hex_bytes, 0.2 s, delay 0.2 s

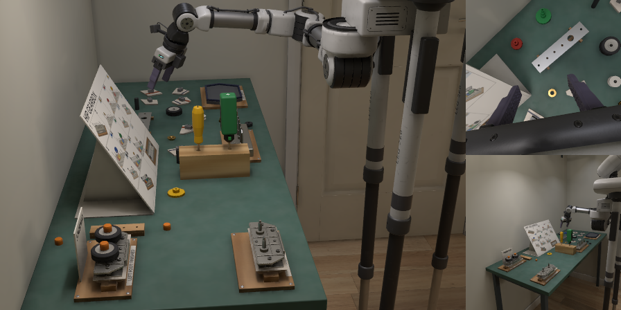R -230 593 1875, -40 90 19, 42 0 91, 74. Base. Camera 781, -1 41 91, 100 1 0

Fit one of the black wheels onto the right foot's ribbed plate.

8008008008008008005408D562F7FF
